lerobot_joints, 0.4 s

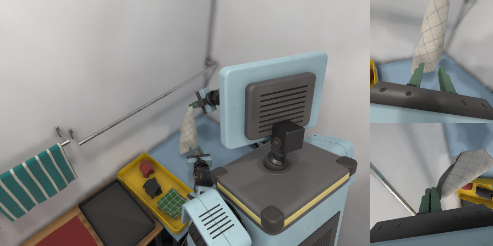R joints 78 3 -28 104 28 -102 -56, 596 -40 369, 66 35 -66, -69 -3 -72, 2. L joints 24 4 -37 128 -16 -56 18, 471 12 195, 89 -37 -26, -38 -92 1, 35. Torso joints 456. Base. Camera -122 456 1099, 60 -39 -70, -52 -85 2
{"right_j1.pos": 78.2, "right_j2.pos": 3.4, "right_j3.pos": -27.6, "right_j4.pos": 103.6, "right_j5.pos": 27.6, "right_j6.pos": -101.6, "right_j7.pos": -56.4, "right_grip.pos": 2, "left_j1.pos": 23.5, "left_j2.pos": 4.2, "left_j3.pos": -37.5, "left_j4.pos": 128.4, "left_j5.pos": -15.7, "left_j6.pos": -56.0, "left_j7.pos": 18.4, "left_grip.pos": 32, "t1.pos": 456.2, "forward.pos": 0.0, "left.pos": 0.0, "turn_left.pos": 0.0}

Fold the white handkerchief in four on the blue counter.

{"right_j1.pos": 76.8, "right_j2.pos": -0.4, "right_j3.pos": -23.4, "right_j4.pos": 102.4, "right_j5.pos": 25.2, "right_j6.pos": -103.5, "right_j7.pos": -45.0, "right_grip.pos": 3, "left_j1.pos": 23.5, "left_j2.pos": 4.2, "left_j3.pos": -37.5, "left_j4.pos": 128.4, "left_j5.pos": -15.6, "left_j6.pos": -56.0, "left_j7.pos": 18.4, "left_grip.pos": 32, "t1.pos": 456.2, "forward.pos": 0.1, "left.pos": 0.1, "turn_left.pos": 0.0}
